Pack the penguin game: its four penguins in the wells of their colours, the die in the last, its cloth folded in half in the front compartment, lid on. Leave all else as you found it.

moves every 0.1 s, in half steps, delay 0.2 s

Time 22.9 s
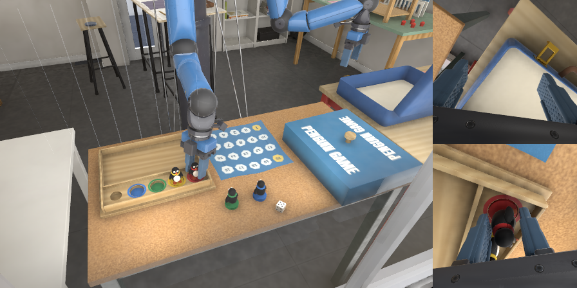C540 R483655400488598485580501439039e471593487 L640625536500600500570500572094e568590562

R508426499
R515414495500496500500
R525436491502482499500
R534466487504470500500
R544488485506466499500
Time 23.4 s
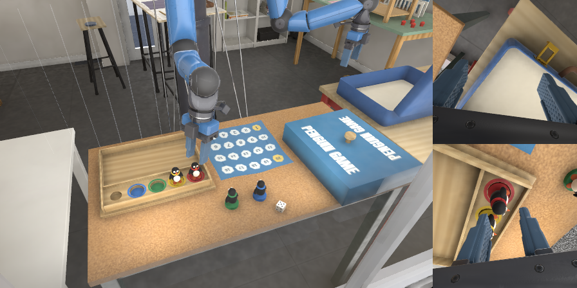C540 R486637399489598484583500444050e471593485 L640625536500600500570500572094e568590562

R550496485506464499500
R552500484504464500500
R552500484504464498500
R550500485504464498500
R550498485504464498500
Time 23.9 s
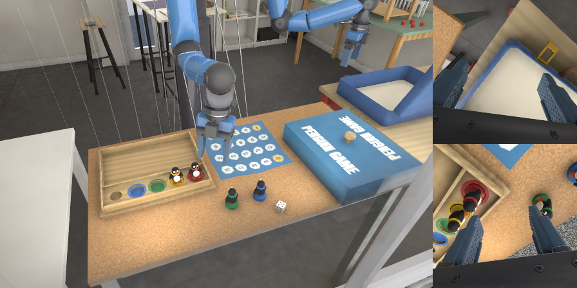C540 R499636395494599486597502475062e475592477 L640625536500600500570500572094e568590562

R550500485504464498500
R552504484504464500500
R554508483504464500500
R554512483505466498500
R550516485505466498500
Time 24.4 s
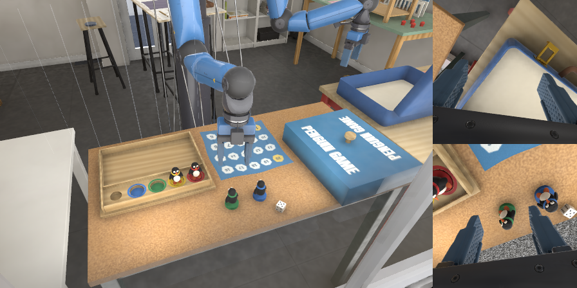C540 R515637390499599490599502514062e481589469 L640625536500600500570500572094e568590562

R546516486504464498500
R545518487504464498500
R543518488504468498500
R535516489502476499500
R523512492502482499500
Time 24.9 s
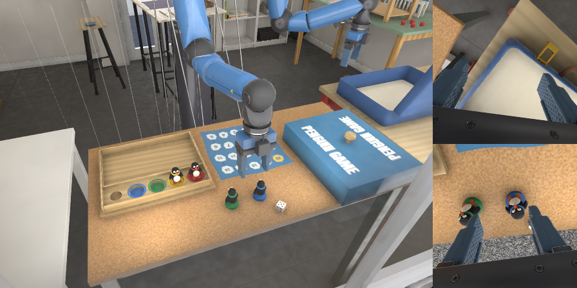C540 R528643387503600494590500544062e487585460 L640625536500600500570500572094e568590562

R512504497
R503500501
hold
hold
R501518497
